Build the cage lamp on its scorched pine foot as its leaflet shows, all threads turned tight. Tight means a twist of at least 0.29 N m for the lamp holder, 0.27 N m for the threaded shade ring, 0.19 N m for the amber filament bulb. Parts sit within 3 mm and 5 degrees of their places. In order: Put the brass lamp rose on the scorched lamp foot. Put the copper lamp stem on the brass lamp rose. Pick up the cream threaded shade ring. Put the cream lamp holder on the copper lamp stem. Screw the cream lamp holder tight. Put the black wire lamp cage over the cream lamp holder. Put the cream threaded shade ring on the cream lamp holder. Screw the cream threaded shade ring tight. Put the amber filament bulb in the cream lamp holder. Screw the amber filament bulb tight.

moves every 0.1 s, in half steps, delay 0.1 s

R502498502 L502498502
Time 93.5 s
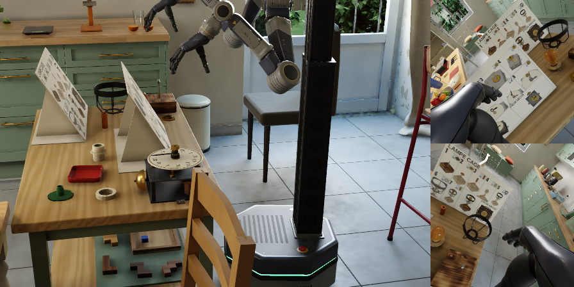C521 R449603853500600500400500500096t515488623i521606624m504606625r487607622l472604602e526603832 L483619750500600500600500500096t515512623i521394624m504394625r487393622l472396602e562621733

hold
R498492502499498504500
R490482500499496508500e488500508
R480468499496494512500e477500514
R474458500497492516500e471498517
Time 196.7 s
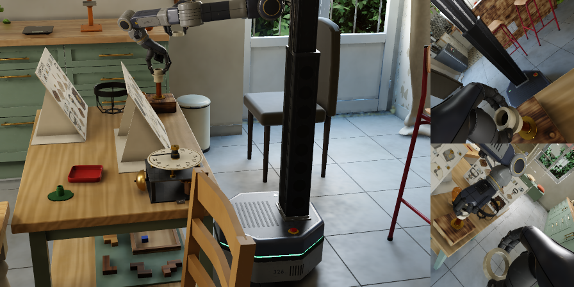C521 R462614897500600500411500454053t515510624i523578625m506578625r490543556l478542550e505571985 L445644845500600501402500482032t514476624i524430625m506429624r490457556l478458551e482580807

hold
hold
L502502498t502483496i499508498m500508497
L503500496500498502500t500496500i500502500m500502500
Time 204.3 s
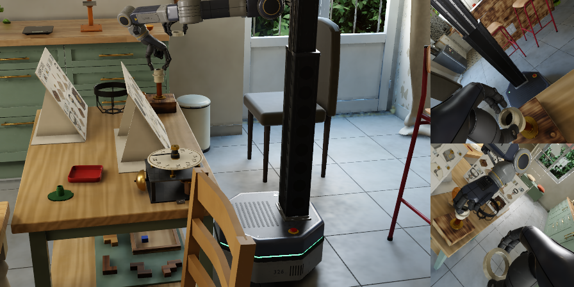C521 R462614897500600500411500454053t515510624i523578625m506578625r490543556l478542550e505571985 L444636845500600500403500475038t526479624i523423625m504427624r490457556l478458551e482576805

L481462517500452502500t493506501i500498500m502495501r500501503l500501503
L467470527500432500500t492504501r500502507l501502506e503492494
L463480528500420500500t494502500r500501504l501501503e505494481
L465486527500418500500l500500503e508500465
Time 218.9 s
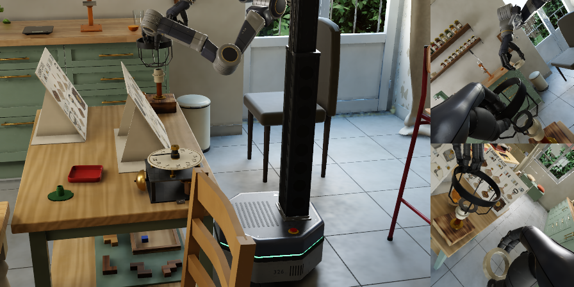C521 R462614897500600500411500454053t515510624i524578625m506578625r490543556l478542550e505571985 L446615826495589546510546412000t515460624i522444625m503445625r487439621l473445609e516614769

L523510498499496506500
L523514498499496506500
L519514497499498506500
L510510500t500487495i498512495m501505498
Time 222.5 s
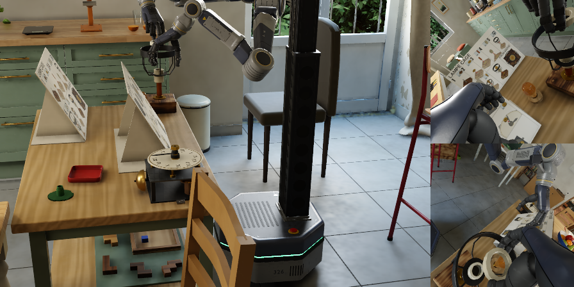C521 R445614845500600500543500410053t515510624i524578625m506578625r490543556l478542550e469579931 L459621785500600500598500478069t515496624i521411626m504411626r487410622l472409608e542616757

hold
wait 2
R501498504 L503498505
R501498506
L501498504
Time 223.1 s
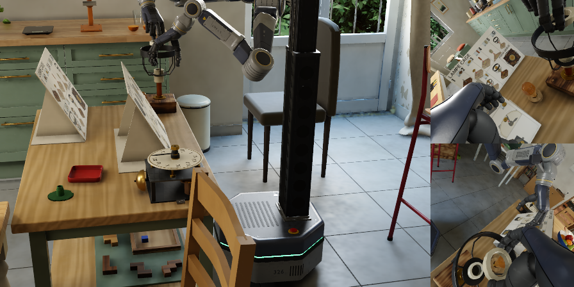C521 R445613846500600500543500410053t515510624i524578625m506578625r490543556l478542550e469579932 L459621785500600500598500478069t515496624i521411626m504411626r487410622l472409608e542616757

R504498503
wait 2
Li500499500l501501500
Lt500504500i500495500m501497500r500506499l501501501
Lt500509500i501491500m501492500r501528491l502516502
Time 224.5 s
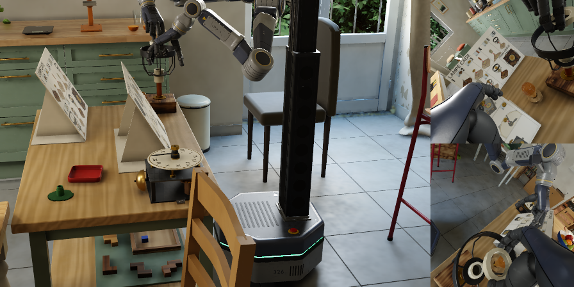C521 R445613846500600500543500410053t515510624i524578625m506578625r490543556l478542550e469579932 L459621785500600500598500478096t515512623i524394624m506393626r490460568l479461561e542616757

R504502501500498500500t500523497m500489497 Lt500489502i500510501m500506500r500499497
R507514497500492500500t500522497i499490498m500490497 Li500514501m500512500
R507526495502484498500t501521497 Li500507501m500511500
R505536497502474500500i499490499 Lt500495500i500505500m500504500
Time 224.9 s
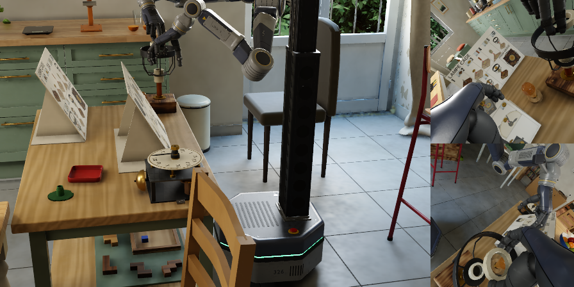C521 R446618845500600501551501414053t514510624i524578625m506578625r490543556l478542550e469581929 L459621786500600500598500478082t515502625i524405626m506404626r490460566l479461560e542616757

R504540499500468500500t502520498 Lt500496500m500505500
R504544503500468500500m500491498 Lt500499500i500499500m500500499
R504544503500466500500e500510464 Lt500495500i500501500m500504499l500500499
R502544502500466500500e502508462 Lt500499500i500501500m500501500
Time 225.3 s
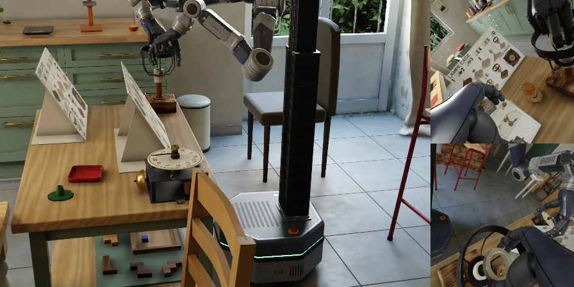C521 R446628845500600501571500430053t514510624i524578625m506578625r490543556l478542550e469584922 L459621785500600500598500478075t515497625i524408626m506407625r490460566l479461560e542616757

R502544502500466500500e503504460 Lt500494500i500504500m500503500r500500499
R504542503500468500500 Lt500501500i500501500m500501501r500500501
R504536503500472502500 Lr500500501
R502530502500480502500 Li500499500
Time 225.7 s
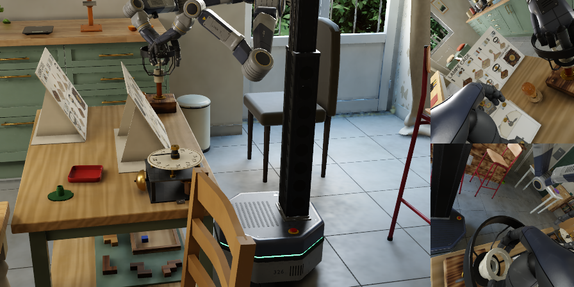C521 R446637845500600501585501448053t514510624i524578625m506578625r490543556l478542550e469586914 L459621785500600500598500478073t515497625i524410626m506409626r490460566l479461559e542616757

R501522504500488500500
R503518505
R504516503
R502514502
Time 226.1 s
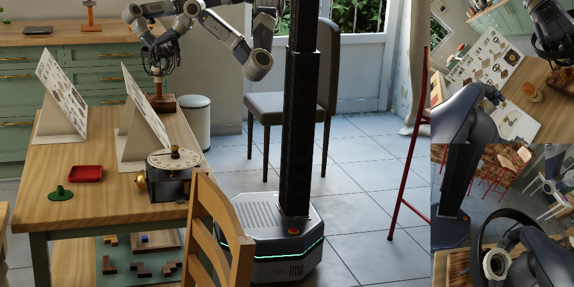C521 R446641845500600501587500451053t515510624i524578626m506578625r490543556l478542550e470587911 L459621785500600500598500478073t515498625i524409626m506409626r490460566l479461559e542616757

R502512502500512500500
R500508502500552502500
R500508502500588502500e507532603
R499508504500604500500e516532610
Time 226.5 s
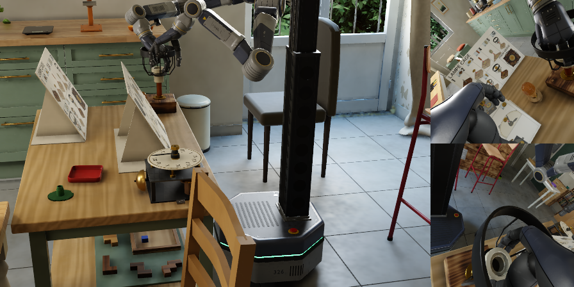C521 R446642845499600501565501424053t515510624i524578625m506578625r490543556l478542550e471591923 L459621785500600500598500478073t515498625i524409626m506409626r490460566l479461559e542616757

R499508504500604500500e520524597
R501508504500596500500e519512578
R501506504498590500500e516498563
R501508504498584500500t503519498e513500543
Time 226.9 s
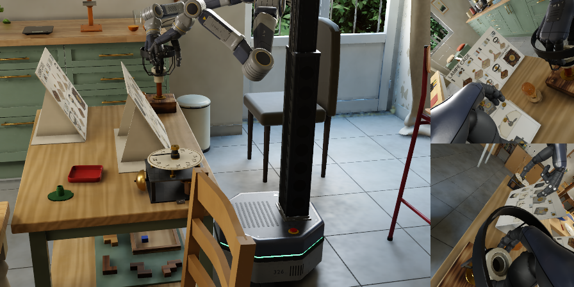C521 R446642845500600501497501400053t514510624i524578625m506578625r490543556l478542550e474593941 L459621785500600500598500478073t515498625i524409626m506409626r490460566l479461559e542616757

R501508504500580500500e508502524
R503508505500578500500 L502500502
R503508505500580500500 Le501494496
R504508503500584500500
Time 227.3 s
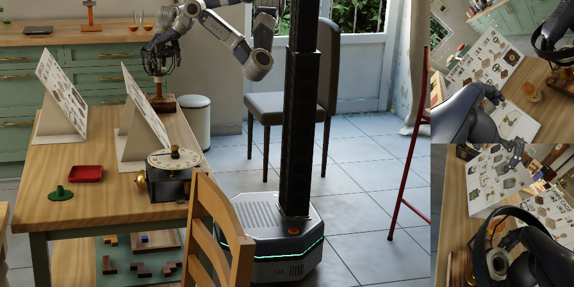C521 R445642845501600500435500424053t514510624i524578625m506579625r490543556l478542550e475593943 L459621785500600500598500478073t515498625i524409626m506409626r490460566l479461559e542616756

R504508503502590500500
R506506503500598498500e487514431
R506508503500604500500t504519498
R504508501500604500500
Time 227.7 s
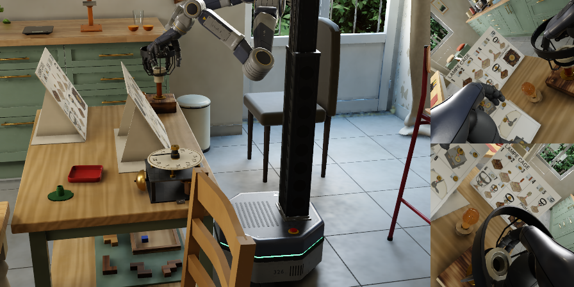C521 R445642845500600499401500488053t514510624i524578625m506579625r490543556l478542550e473596930 L459621786500600500598500478073t515498625i524409626m506409626r490460566l479461559e542615756

R506506501500604500500e499512394
R504506501502606500500
R504506499502604498500
R504506499500600500500e513494407
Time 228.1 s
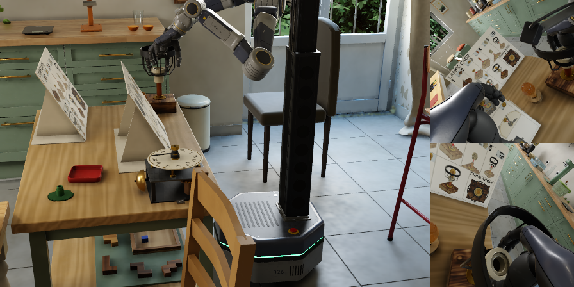C521 R445642845500600499422501562053t514511624i524578625m506579625r490543556l478542550e474599908 L459621786500600500598500478073t515498625i524409626m506409626r490460566l479461559e542615756

R506508499500600500500e501446421
R504508499500602500500e498414425
R502506498500580500500e504432438
R503504496498540500500
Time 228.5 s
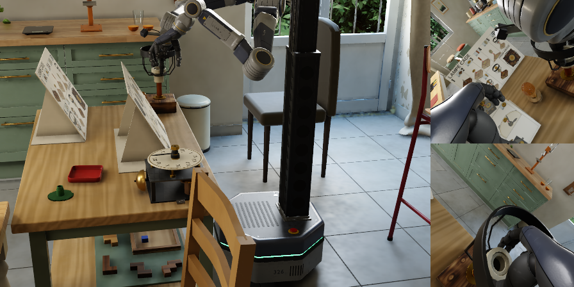C521 R445642845499600500471499596053t514511624i524579626m506579625r490543556l478542550e474585893 L459621786500600500598500478073t515498625i524409626m506409626r490460566l479461559e542615756

hold
hold
hold
hold
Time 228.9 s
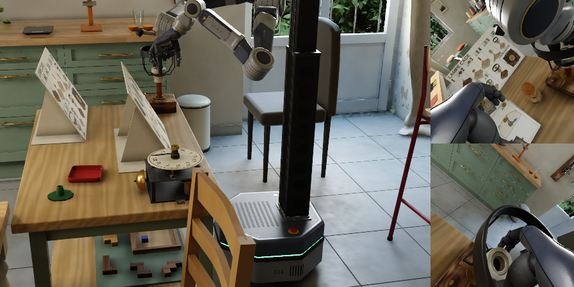C521 R445642845499600500475500597053t514511624i524579626m506580625r490543556l478542550e474585892 L459621786500600500598500478073t515498625i524409626m506409626r490460566l479461559e542615756

hold
Rt505518498i498489498m500489498 L500500500
L500500498
hold
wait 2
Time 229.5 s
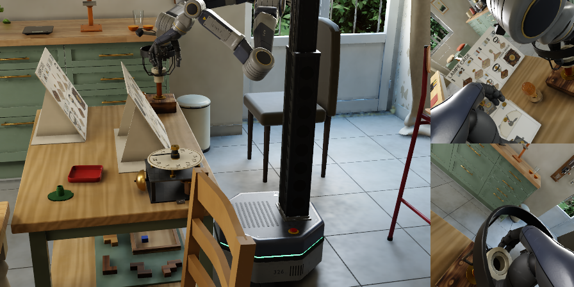C521 R446642845500600500475500597053t516511624i523580625m506580625r490543556l478542550e474585892 L459621785500600500598500478073t515498625i524409626m506409626r490460566l479461559e542615756

Rt502509499i499494499m500495499
R502502498498498500500t499500500i500499500m500499500
R502500498500484500500t500498500i500501500m500501500
R500498498500466500500t500497500i500502500m500502500e491490517
R500498500498438500500t500496500i500503500m500503500
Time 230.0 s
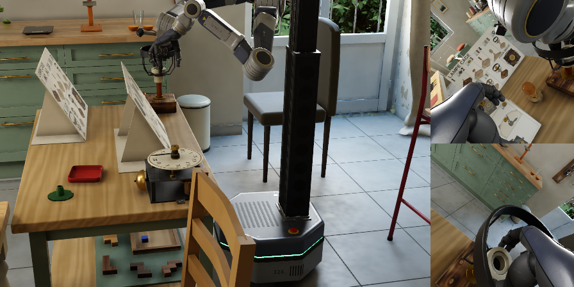C521 R445642845500600500467500594057t515510624i523582625m506582625r490543556l478542550e473584894 L458621785500600500598500478073t515498625i524409626m506409626r490460566l479461559e542615756

R502498500498412500500i500503500m500503500e477482563
R504496503498402500500i500503500
R503496505500402500500i500501500e482478584
R501498504500402500500i500501500m501501500r500499502l500499501e488476587
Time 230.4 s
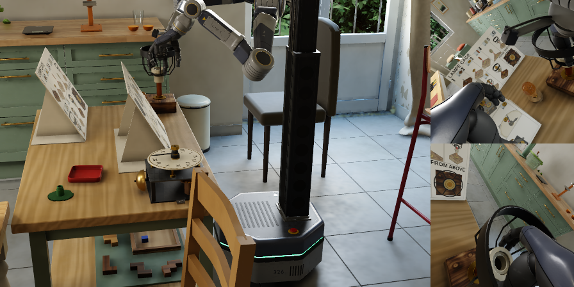C521 R445642845500600499416501554064t515507624i523586625m506585625r490543556l478542550e469579910 L459621785500600500598500478073t515498625i524409626m506409626r490460566l479461559e542615756

R502498502500402500500r500498506l501498505e493478592
R502498502498402500500t500501500r500499504l501498504e499476591
R502498502498402500500r501497504l501499506 L502498502
R502496502498404500500r501498504
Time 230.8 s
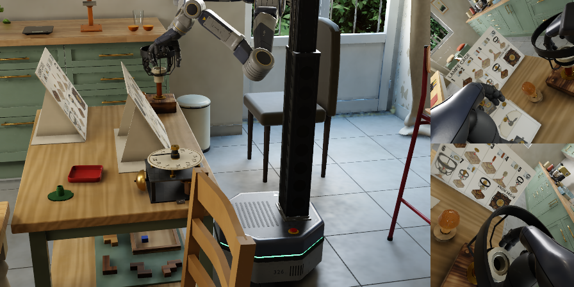C521 R446642845501600500404501472064t515507624i523586625m506586625r490541561l478540555e469575930 L459621785500600500598500478073t515498625i524409626m506409626r490460566l479461559e542615756

R502496502498406500500l500499504e514486573
R500496502498418500500r500500502l500500502e510470548
R498496502498432500500r499500502
R498498502498436500500
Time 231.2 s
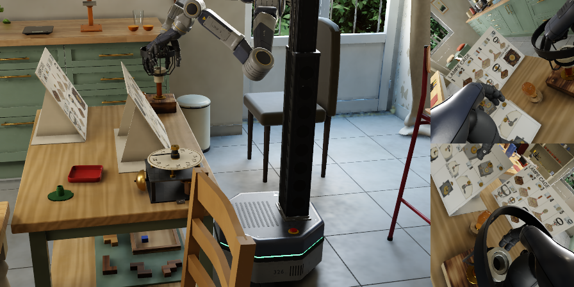C521 R446641845501600501435501424064t515507624i523586625m506586625r491539564l478539559e471570942 L459621785500600500598500478073t515498625i524409626m506409626r490460566l479461559e543615756

R500498502498438500500r500501501
R500496502500438500500r500501501
R500496500500438500500
R500498500500430500500e503580480
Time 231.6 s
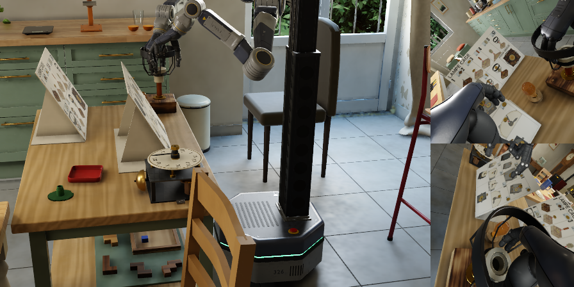C521 R445641845501600501477501403064t515507624i523586625m506586625r490540566l478539559e472577943 L459621785500600500598500478073t515498625i524409626m506409626r490460566l479461559e543615756

R502498502500418500500
R504500503500408500500
R502498500500404500500
R502498500500402500500
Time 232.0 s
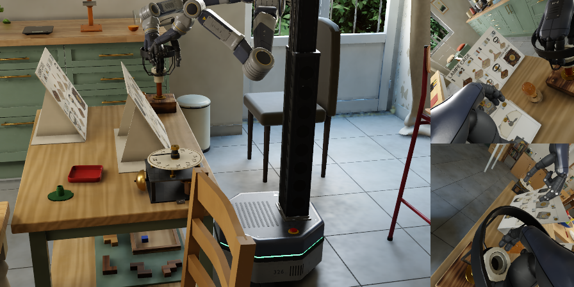C521 R445641845501600501548501412064t515507624i523586625m506586625r490540566l478539559e470588930 L458621785500600500598500478073t515498625i524409626m506409626r490460566l479461559e543615756

R504498501500400502500e489480383
R504496501500418502500
R502496502500458500500
R501498504
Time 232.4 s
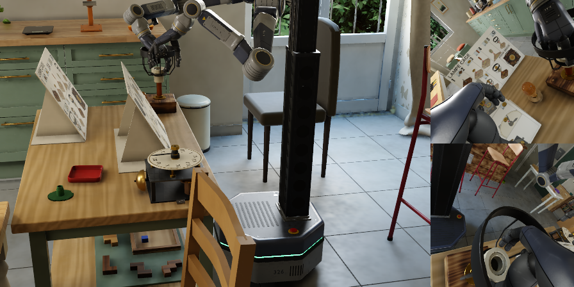C521 R446640844501600500587499451064t515507624i523586625m506586625r490540566l478539559e469585912 L459621785500600500598500478073t515498625i524409626m506409626r490460566l479461559e542615756

R501498506502500502500
hold
hold
hold
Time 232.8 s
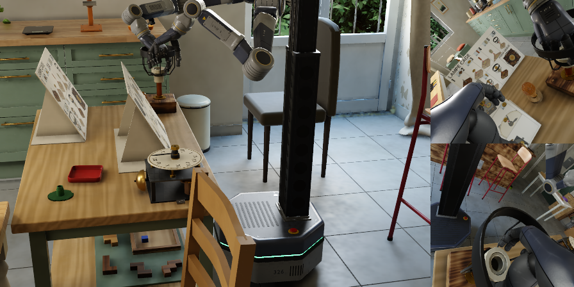C521 R445640845500600500587500451064t515507624i523586625m506586625r490540566l478539559e469585912 L459621785500600500598500478073t515498625i524409626m506409626r490460566l479461559e542615756

hold
R502500500
hold
hold
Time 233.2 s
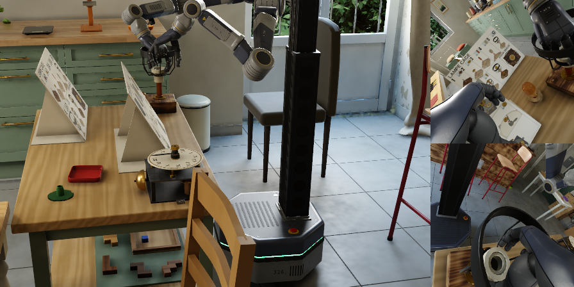C521 R445641844500600501587500451064t515507624i523586625m506586625r490540566l478539559e469585911 L459621785500600500598500478073t515498625i524409626m506409626r490460566l479461559e543615756

R502500502t500504500i500496500m500497500
R502502502t500513500i500487500m500488500
R504502503m500488500
Rt500504500i500499500m500501500r500500499
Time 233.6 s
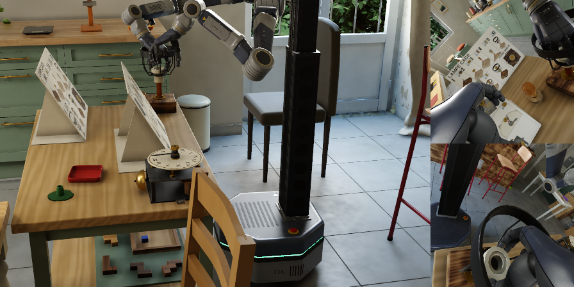C521 R446641844500600501587500451054t515510624i524580625m506579626r490540566l478539559e470585911 L459621785500600500598500478073t515498625i524409626m506409626r490460566l479461559e543615756

R501502504500506500500t500512499i499497500m500500499r500500497l501500498
R501504504500518500500t501519497i499494499m500497498
R502504502500550500500t502517498m500494498r500500497l501500497e498508561
R504504503500584500500t503519498i499489499m500492499r500500497
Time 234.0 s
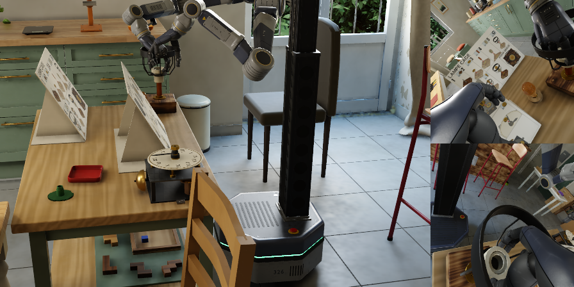C521 R445641845500600501577501436054t515513624i524582625m507581625r490540563l479540557e469586918 L458621785500600500598500478073t515498625i524409626m506409626r490460566l479461559e542615756

R504504503500600502500t502518498l500500498
R504502503498602500500r500500497l500500498e516510598
R504502503498594500500t503519498i499490499l500500498
R504502501498584500500r500501497l500501498e509476554
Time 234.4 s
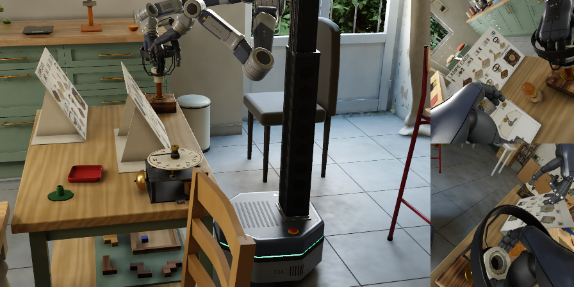C521 R445641845500600501513501401053t514512624i524581625m507580625r490540560l479540554e472587939 L459621785500600500598500478073t515498625i524409626m506409626r490460566l479461559e543615756

R504502499498578500500
R506502499500572500500t504519498r500501498l500501498
R506502499500568500500e497472504
R506504499500570500500
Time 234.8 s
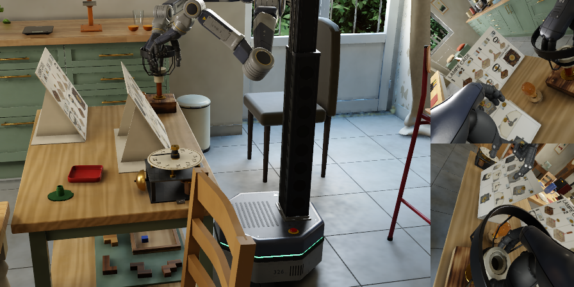C521 R445641845501600501459501409054t514512624i524580625m507580625r490541557l478541552e472579944 L458621785500600500598500478073t515498625i524409626m506409626r490460566l479461559e542615756

R506504499500572500500t505520498r500501499l500501499
R505502497500572500500
R505504497500580502500
R505504497500594502500m499494499r499501499e485516429
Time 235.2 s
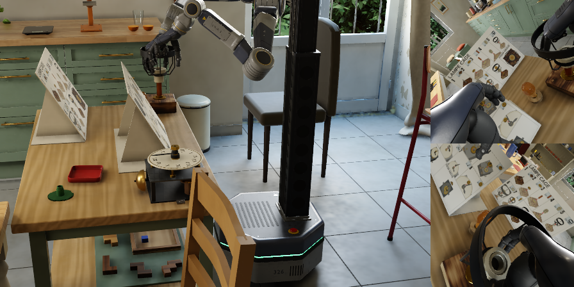C521 R445641845501600500416501445054t514512624i524580625m506579625r490542557l478542551e471579938 L459621786500600500598500478073t515498625i524409626m506409626r490460566l479461559e542615756

R505502497500602500500
R503502494500602500500e492518403
R503502494500602502500
R503502496500602502500t507520498r500501500e506516393
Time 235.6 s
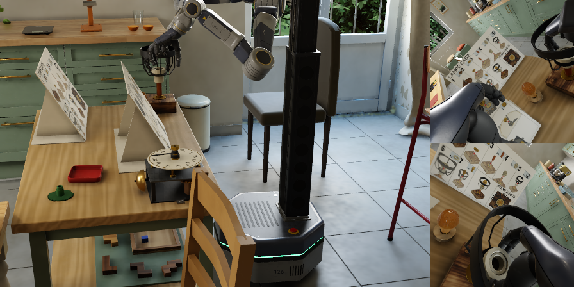C521 R445641845501600499402501519054t513512624i523580625m505580625r490542556l478542551e469583919 L459621785500600500598500478073t515498625i524409626m506409626r490460566l479461559e542615756

R501504496500604500500
R501502496500604500500e518512404
R500504498502602500500e519488408
R499504496502602502500e524486415
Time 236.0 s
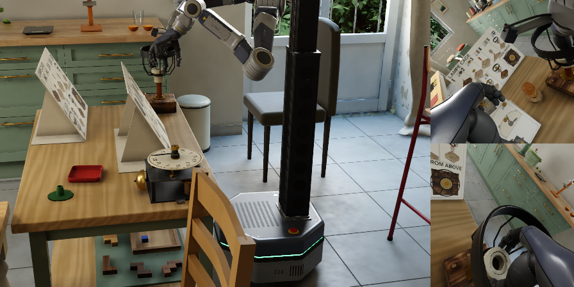C521 R446642845501600499444501583053t514512624i523581625m505580625r490543556l478542551e472584899 L459621785500600500598500478073t515498625i524409626m506409626r490460566l479461559e542615756

R498502498500576502500
R500502498500534500500
hold
hold
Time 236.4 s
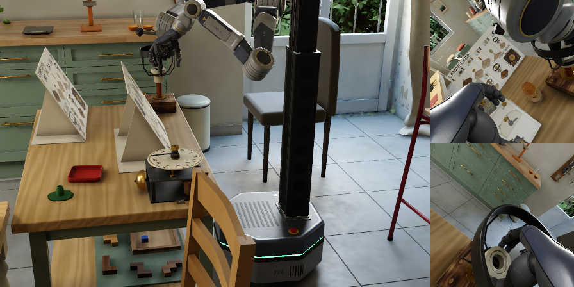C521 R446641845500600500475500597053t515514625i523582625m505581625r490543556l478542551e474584891 L459621785500600500598500478073t515498625i524409626m506409626r490460566l479461559e542615756

Rt506517497i499489499m501492498
Rt503508499i499495500m500496499
R498500500500498502500t499500500i500501500m499500500
R498498500500484502500t500498500i500501500m500502500
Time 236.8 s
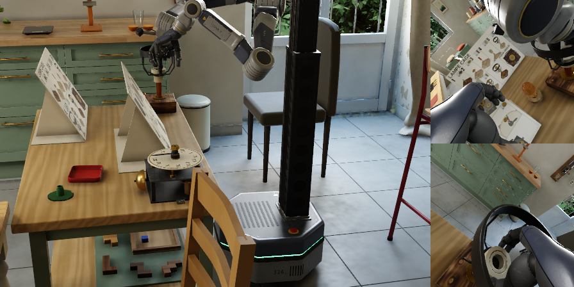C521 R446641845500600500475500597055t514513624i523583625m505582625r490543556l478542551e474584891 L459621785500600500598500478073t515498625i524409626m506409626r490460566l479461559e542615756

R498496502500466500500t500497500i501502500m500503500e490488523
R500496502498438500500t501496500i500503500m501503500
R502496502498412500500i500503500m500503500e477480563
R503498505500402500500i500501500m500502500 L503498505500500500500
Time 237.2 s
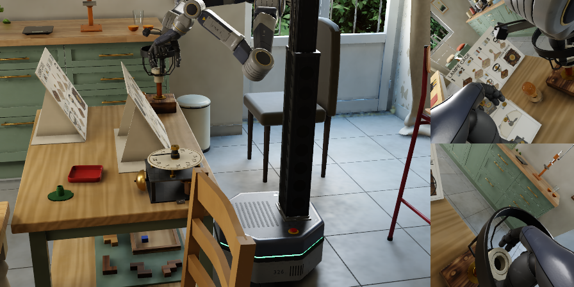C521 R445641844500600499435501576062t515509624i523587625m505586625r490543556l478542551e471581901 L458621785500600500598500478073t515498625i524409626m506409626r490460566l479461559e542615756

R503498505500402500500t500498500r500499502l500499501e483478580
R502498502500402500500m501500500r500498506l501498505
R502498500500402500500r500499504l500499503e493478590
R502500500500402500500r500497504l501499505e499476593
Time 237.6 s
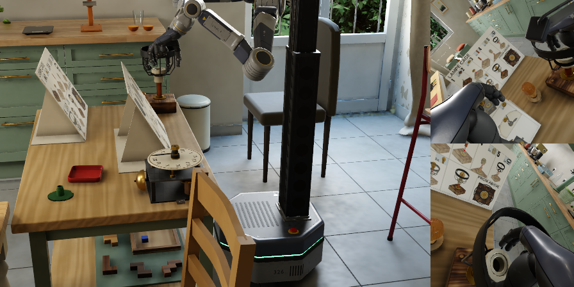C521 R445641844501600500400501510065t515507624i523587625m506587625r490541561l478540555e468576919 L459621785500600500598500478073t515498625i524409626m506409626r490460566l479461559e543615756

R502500502498402500500r500498504l501499504
R503500505498404500500e512490589
R502496502498406500500
R500498502498418500500r500501502l500500501e512474549 Le498498500
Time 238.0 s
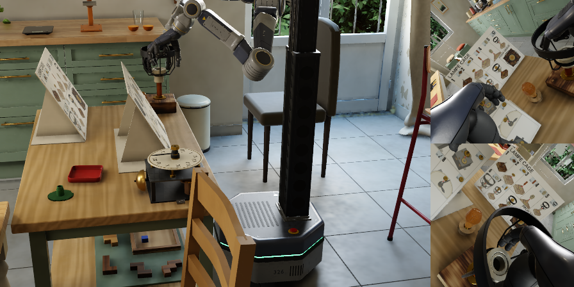C521 R446641845501600501420501439065t515507624i523587625m506587625r490539564l479539559e470572938 L459621785500600500598500478073t515498625i524409626m506409626r490460566l479461559e542615756

R498498502498430500500
R498496502498436500500
R498498500498438500500 L502498500
R500498500498440500500
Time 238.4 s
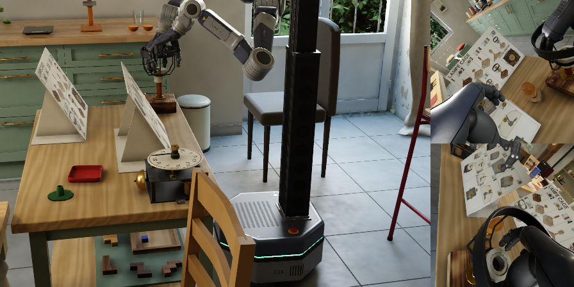C521 R446641845500600501460501408065t515507624i523587625m506587625r490540566l478539559e472572943 L459621785500600500598500478073t515498625i524409626m506409626r490460566l479461559e543615756

R500498502500438500500
R500498502500430500500e503582480
R502500500500418500500e501586458
R504502503500410500500
